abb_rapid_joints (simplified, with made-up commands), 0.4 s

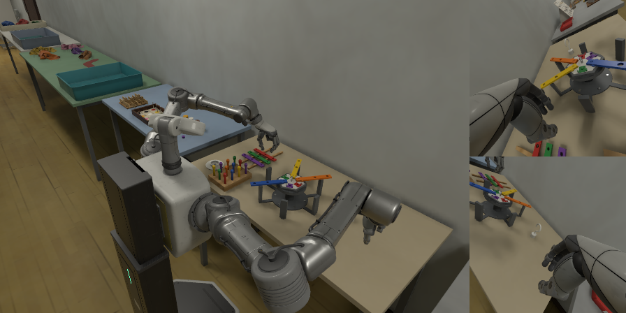R joints 83 130 -75 122 120 -56 -11, 416 -555 217, 1 0 -100, 94 34 1, 28, tips 15 29 134, 26 73 135, 7 73 135, -11 43 71. L joints 95 65 -82 114 95 -48 17, 640 112 157, -1 0 -100, -59 81 0, 29, tips 15 -28 134, 26 -73 136, 7 -73 135, -11 -44 71. Torso joints 563. Base. Camera -362 -841 952, 54 66 -52, 77 -64 -1
T_ROB_R: MoveAbsJ [82.9,130.1,-74.8,121.8,120.0,-55.5,-10.7], v10, fine, tool0;
T_ROB_R: g_MoveTo 28.0;
T_ROB_R: Set_thumb [15.0,28.8,133.7];
T_ROB_R: Set_index [25.9,73.0,134.9];
T_ROB_R: Set_middle [6.9,73.0,135.3];
T_ROB_R: Set_ring [-10.7,43.3,71.2];
T_ROB_L: MoveAbsJ [95.1,65.3,-82.0,113.5,94.9,-47.5,16.9], v10, fine, tool0;
T_ROB_L: g_MoveTo 28.8;
T_ROB_L: Set_thumb [14.9,-28.2,134.1];
T_ROB_L: Set_index [26.2,-73.3,135.5];
T_ROB_L: Set_middle [6.8,-73.2,135.4];
T_ROB_L: Set_ring [-10.6,-43.7,71.0];
Set_torso [563.5];
Set_base [0.0,0.0,0.0];

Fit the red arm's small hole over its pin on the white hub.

T_ROB_R: MoveAbsJ [82.9,130.1,-74.8,121.7,120.0,-55.6,-10.7], v10, fine, tool0;
T_ROB_R: g_MoveTo 28.2;
T_ROB_R: Set_thumb [15.2,28.6,133.8];
T_ROB_R: Set_ring [-10.7,43.2,71.3];
T_ROB_L: MoveAbsJ [95.3,66.5,-86.8,108.7,79.0,-51.6,44.3], v300, fine, tool0;
T_ROB_L: Set_thumb [14.5,-28.0,134.1];
T_ROB_L: Set_index [26.2,-72.9,135.5];
T_ROB_L: Set_middle [6.9,-73.7,135.3];
T_ROB_L: Set_ring [-10.6,-43.5,70.6];
